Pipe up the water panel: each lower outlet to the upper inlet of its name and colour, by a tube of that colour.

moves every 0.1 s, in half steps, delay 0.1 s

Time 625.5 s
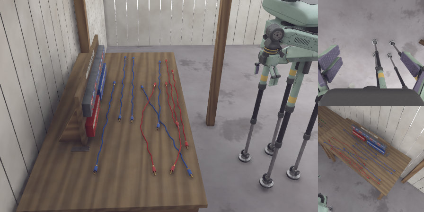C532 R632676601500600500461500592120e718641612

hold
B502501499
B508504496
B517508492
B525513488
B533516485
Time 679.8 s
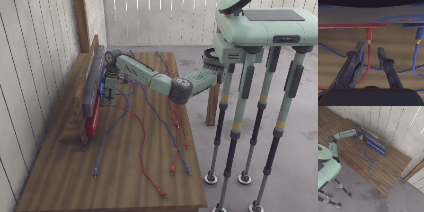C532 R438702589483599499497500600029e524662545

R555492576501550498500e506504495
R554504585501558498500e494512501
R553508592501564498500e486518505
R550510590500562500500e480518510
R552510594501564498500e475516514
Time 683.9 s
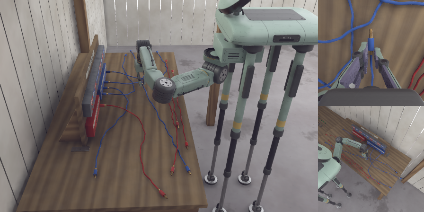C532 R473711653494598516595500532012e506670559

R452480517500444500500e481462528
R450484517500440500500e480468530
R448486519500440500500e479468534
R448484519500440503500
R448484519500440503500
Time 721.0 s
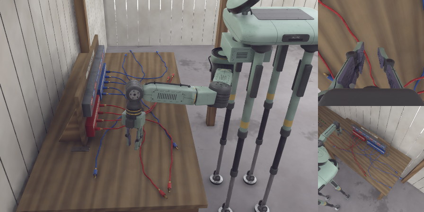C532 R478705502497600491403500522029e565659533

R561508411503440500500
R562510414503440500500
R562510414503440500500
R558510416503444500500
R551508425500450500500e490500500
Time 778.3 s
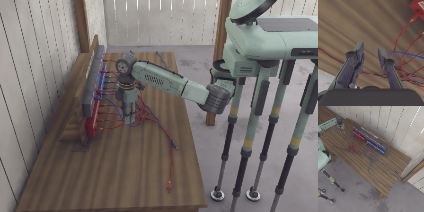C532 R469683520496600497434500575030e554644502

R575540413501460498500
R576540412498458499500
R574540411498458499500
R574542411498460499500e578518493
R576542412500460500500e577516497
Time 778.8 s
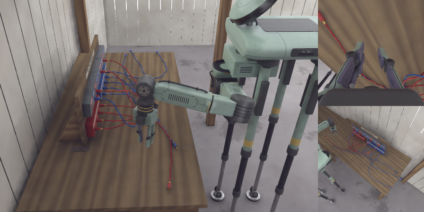C532 R491695494498600495409500541030e582651496

R573542415500460500500e570518500
R569542417498462499500e560518503
R565542423498468499500e550520503
R553540439500476500500e540520503
R539536454500484500500
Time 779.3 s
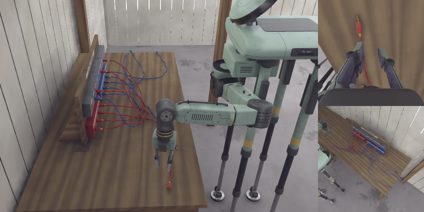C532 R508706475499600495401500513030e595655496

R527534468
R517524480498498499500
R508512493
R501502498
hold
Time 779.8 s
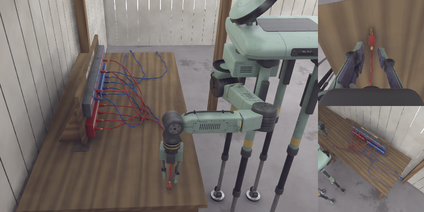C532 R514712469500600495400500508030e600659497

hold
R498510499500500500492
R498520496
R498526496
R500524497500498500500
R500520500
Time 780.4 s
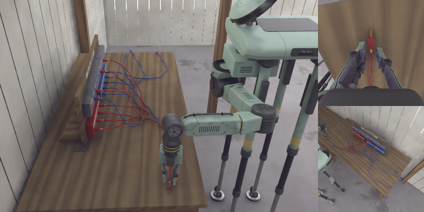C532 R513716468500600495400500507022e600662496

R500514500
R500508500
hold
hold
R498500499500500500478
hold
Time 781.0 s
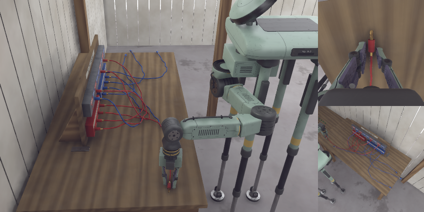C532 R513719468500600495400500507022e600663496

hold
hold
hold
hold
hold
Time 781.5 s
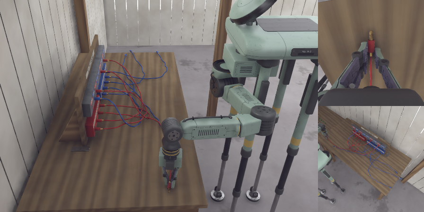C532 R513719468500600495400500507013e600663496

hold
hold
hold
hold
hold
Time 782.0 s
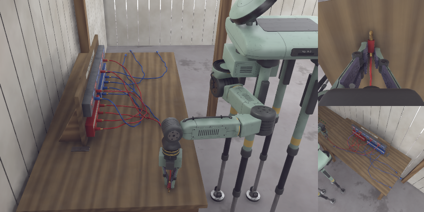C532 R513719468500600495400500507012e600663496

R499482502500502500500
R494462505e493474502
R481448516500506500500
R465442527500514500500
R449438539500520500500
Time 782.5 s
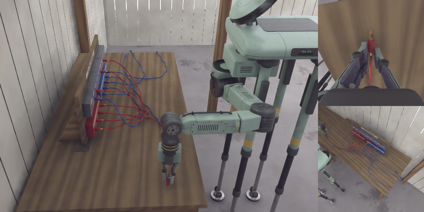C532 R510710470499600495401500510012e597658496

R433434550500526500500
R424434555500528500500e432462501
R421434559500530500500e426460505
R420434560500530500500e424466508
R420434560500530500500e419470512
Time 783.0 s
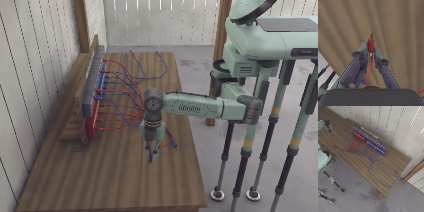C532 R493694482498600495405500532012e582650496

R419436562500530500500e418470516
R418436566500534500500e416470522
R424448575500540500500e422476524
R429458585500546503500e428484523
R436472592502552501500e433492523
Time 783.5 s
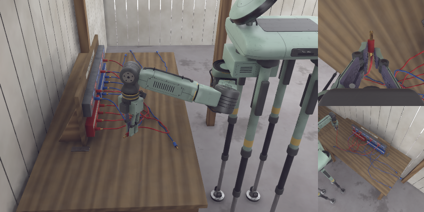C532 R470677502497600496423500564012e556642502

R445486594500556500500e440496523
R450492597500556500500e443500523
R454494595500554500500e444500525
R453498593502554501500e442504527
R451502586502550501500e440508530
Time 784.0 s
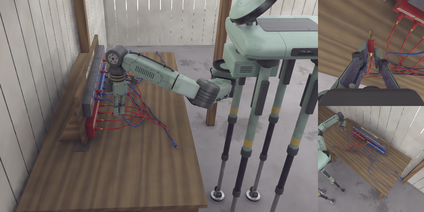C532 R457673526496600497460501591012e543641508

R447512571502542501500e442508531
R448522546500530500500e448512529
R455526524499516502500
R464526508
R482516501
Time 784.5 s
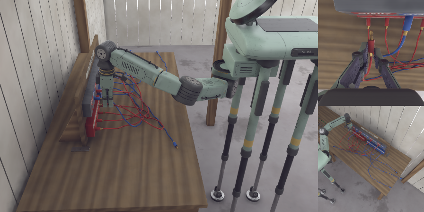C532 R443677541495600499492500600012e528644515

R494504498
hold
hold
hold
hold
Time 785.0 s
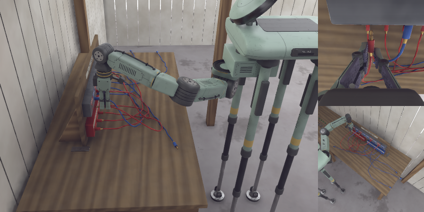C532 R441679541494600499492501600012e527645516

R494500501
R487500500
R483500500501498498500
R483500500
R481500498499498502500
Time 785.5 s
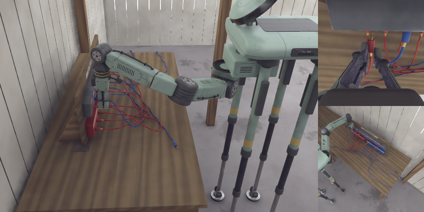C532 R439679541495600499492500600012e525645518

R480500500
R480500500499498504500
R478500499
R478500499501500506500
R477500498
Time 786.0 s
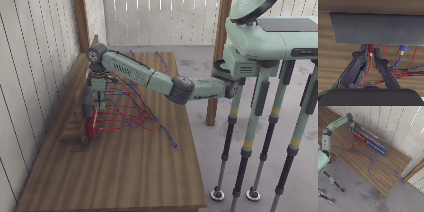C532 R435679541495600499490500600012e521646521

R476500499500500507500
R478500499
hold
hold
R488500499499500504500
R496500499500500503500
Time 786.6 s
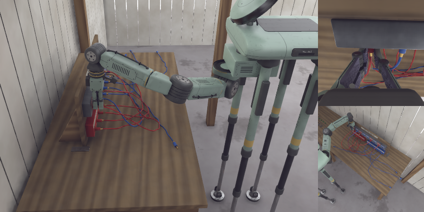C532 R433679541495600499491500600012e520646522

R501500498500500500500
R506500499e504490498
hold
hold
R506500499500500497510
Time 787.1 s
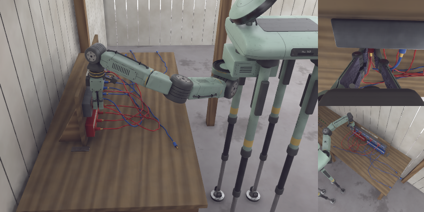C532 R433679541495600499491500600012e521645521

R506500499500500497508
hold
hold
R502496501500500500510
R510482500500498500500
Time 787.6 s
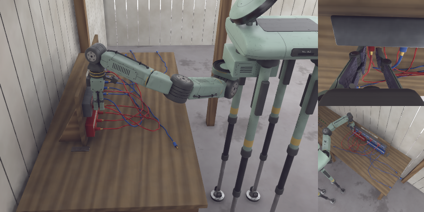C532 R434679541496600499491500600020e521645521

R523466500500494500500
R548462499500484500500
R571470498500472500500
R596484492500456500500e583480449
R612496491503446500500e598480446
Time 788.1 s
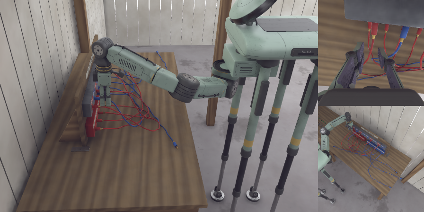C532 R446671541495600498475501597030e533640514

R610512490501442498500e599488451
R604524488501438498500e593494459
R592538487501438498500e588498466
R582546487501438498500e580500473
R580552487501438498500e578502479
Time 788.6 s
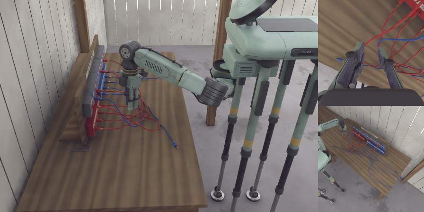C532 R471676538496600496432500574030e554638505

R575552486501438498500e575502483
R574552485501438498500e574502488
R575554486501438498500e576508489
R575554486501440498500e568532483
R572554487500440500500e566536485
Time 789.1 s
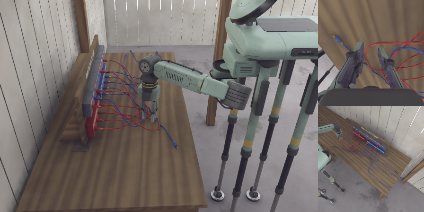C532 R494691534499600495402500519030e578641499

R571552485500440500500
R570550487501444498500
R566550489501452498500
R560552490500464500500
R547546490500478500500
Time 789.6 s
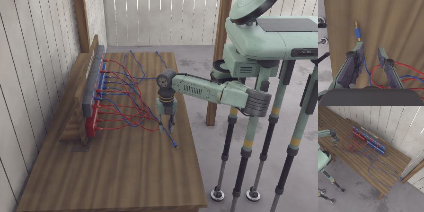C532 R512705531501600495405500470030e597646499

R535536493e536510505
R517518498501498498500
hold
hold
hold
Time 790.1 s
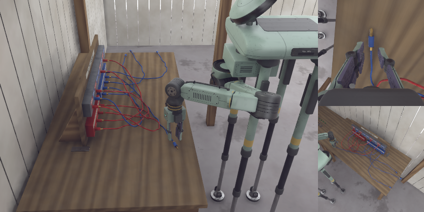C532 R519712530502600496407500463030e602648500

R500510500498500499492
R498522499
R498526499500502500500
R500524500
R501518498
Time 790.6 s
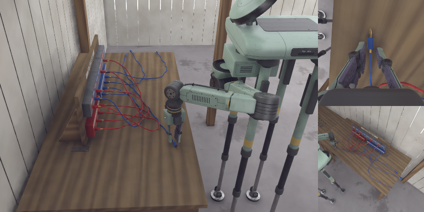C532 R518716529502600495407500464022e601650499

R500514500
R500508500
hold
hold
R500500500500500500478
hold
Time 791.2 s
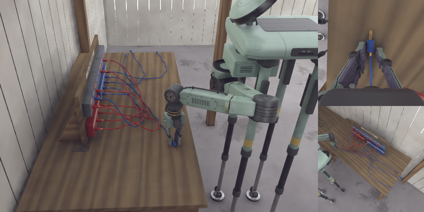C532 R518719529502600495407500464022e601651499

hold
hold
hold
hold
hold
